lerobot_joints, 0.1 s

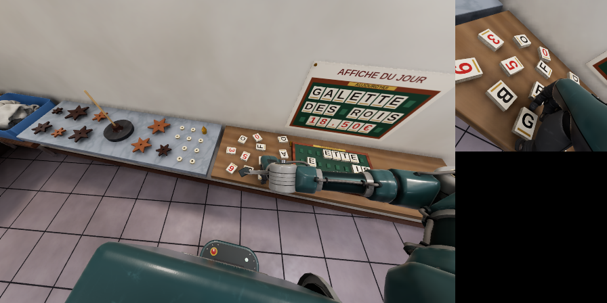R joints 75 47 -108 130 24 -74 93, 423 -70 898, -1 0 -100, 99 10 -1, 32, tips 14 14 125, 15 79 125, 6 44 74, -10 40 66, -21 39 60. Torso joints 755. Base. Camera 123 11 1465, 55 12 -82, 21 -98 0
{"j1.pos": 74.7, "j2.pos": 46.6, "j3.pos": -108.3, "j4.pos": 130.3, "j5.pos": 24.2, "j6.pos": -74.4, "j7.pos": 93.2, "grip.pos": 34, "thumb_x.pos": 14.3, "thumb_y.pos": 13.9, "thumb_z.pos": 124.7, "index_x.pos": 14.6, "index_y.pos": 79.0, "index_z.pos": 125.3, "middle_x.pos": 6.4, "middle_y.pos": 43.6, "middle_z.pos": 74.1, "ring_x.pos": -9.7, "ring_y.pos": 40.5, "ring_z.pos": 66.1, "little_x.pos": -21.3, "little_y.pos": 39.4, "little_z.pos": 59.7, "t1.pos": 755.0, "forward.pos": 0.0, "left.pos": 0.0, "turn_left.pos": 0.0}

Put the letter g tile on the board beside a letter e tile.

{"j1.pos": 74.2, "j2.pos": 46.8, "j3.pos": -108.5, "j4.pos": 130.3, "j5.pos": 23.0, "j6.pos": -74.2, "j7.pos": 93.6, "grip.pos": 26, "thumb_x.pos": 15.3, "thumb_y.pos": 18.8, "thumb_z.pos": 124.7, "index_x.pos": 15.2, "index_y.pos": 73.8, "index_z.pos": 125.3, "middle_x.pos": 6.4, "middle_y.pos": 43.6, "middle_z.pos": 74.2, "ring_x.pos": -9.8, "ring_y.pos": 40.6, "ring_z.pos": 66.1, "little_x.pos": -21.1, "little_y.pos": 39.3, "little_z.pos": 59.7, "t1.pos": 755.0, "forward.pos": 0.0, "left.pos": -0.1, "turn_left.pos": 0.0}
